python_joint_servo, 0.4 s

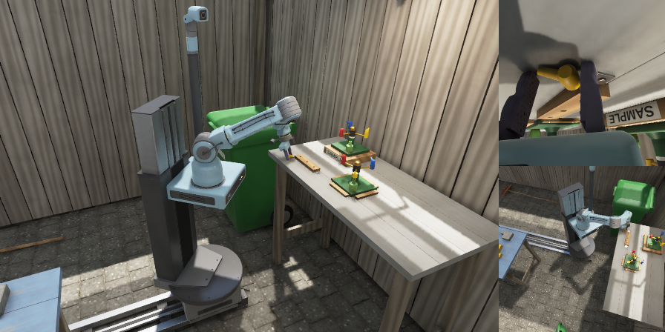R joints -15 62 64 112 115 -81 -29, 386 390 15, 33 -4 -94, 9 100 -1, 44. Torso joints 526. Base. Camera 656 -1247 832, -26 84 -48, 96 30 0
arm.servo_j([-0.260, 1.089, 1.109, 1.957, 2.003, -1.418, -0.501])
arm.gripper.move(0.044)
torso.move(0.526)
base.move(0.000, 0.000, 0.000)

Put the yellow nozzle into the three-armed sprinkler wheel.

arm.servo_j([-0.256, 1.086, 1.108, 1.968, 2.000, -1.414, -0.496])
arm.gripper.move(0.005)
